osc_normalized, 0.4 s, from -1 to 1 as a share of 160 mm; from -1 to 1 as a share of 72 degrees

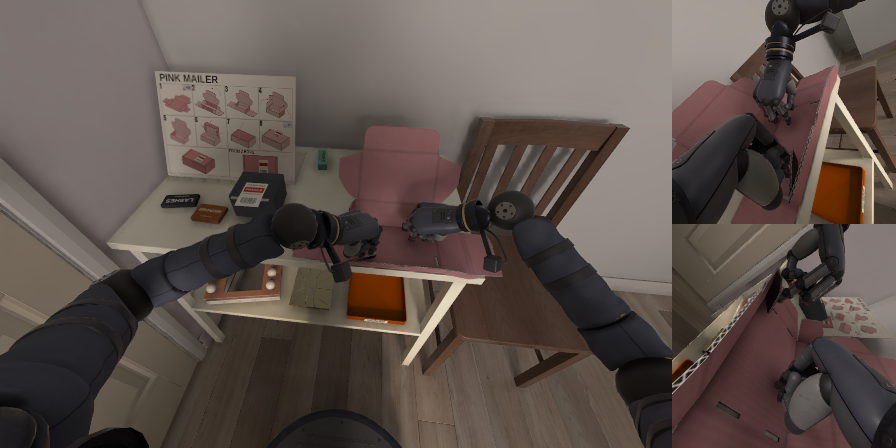R 562 -141 776, 36 16 -92, 3 98 18, 0, tips 21 44 80, 17 49 125, 6 44 74, -10 40 66, -22 38 60. L 481 -28 810, 17 -21 -96, -59 76 -27, 0, tips 21 -44 80, 17 -51 125, 6 -43 74, -10 -40 66, -22 -39 59. Base. Head 6 47. Camera 126 8 1273, 68 7 -73, 10 -99 0

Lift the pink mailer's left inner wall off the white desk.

[0.000, 0.000, 0.000, 0.000, 0.000, 0.000, 1.00, 0.000, 0.000, 0.000, 0.000, 0.000, 0.000, 0.000, 0.000, 0.000, 0.000, 0.000, 0.000, 0.000, 0.000, 0.000, 0.181, 0.277, 0.060, 0.000, 0.005, 0.000, 1.00, 0.000, 0.000, 0.000, 0.000, 0.011, -0.008, 0.000, 0.000, 0.000, 0.000, 0.000, 0.000, 0.000, 0.000, 0.000, 0.000, 0.000, 0.000, 0.000, 0.000]
